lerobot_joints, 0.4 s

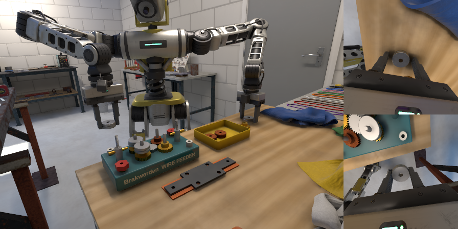R joints 108 36 -118 106 -80 70 34, 426 -147 112, 0 0 -100, 51 -86 0, 43. L joints 50 108 -90 132 71 -54 -29, 200 413 14, 0 0 -100, 86 51 0, 62. Torso joints 395. Base. Camera 1008 39 327, -95 3 -32, 5 100 -5
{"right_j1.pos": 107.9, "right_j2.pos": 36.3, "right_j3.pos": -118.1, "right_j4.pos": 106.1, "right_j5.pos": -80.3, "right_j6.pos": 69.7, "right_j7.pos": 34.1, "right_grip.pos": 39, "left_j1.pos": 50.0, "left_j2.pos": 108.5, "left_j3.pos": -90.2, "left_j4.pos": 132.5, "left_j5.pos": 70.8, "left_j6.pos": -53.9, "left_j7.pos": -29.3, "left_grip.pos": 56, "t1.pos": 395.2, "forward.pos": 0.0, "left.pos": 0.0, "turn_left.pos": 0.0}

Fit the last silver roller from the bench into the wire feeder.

{"right_j1.pos": 107.9, "right_j2.pos": 36.3, "right_j3.pos": -118.0, "right_j4.pos": 106.1, "right_j5.pos": -80.3, "right_j6.pos": 69.8, "right_j7.pos": 34.1, "right_grip.pos": 30, "left_j1.pos": 50.0, "left_j2.pos": 108.5, "left_j3.pos": -90.2, "left_j4.pos": 132.5, "left_j5.pos": 70.8, "left_j6.pos": -53.9, "left_j7.pos": -29.3, "left_grip.pos": 24, "t1.pos": 395.2, "forward.pos": 0.1, "left.pos": 0.0, "turn_left.pos": 0.0}
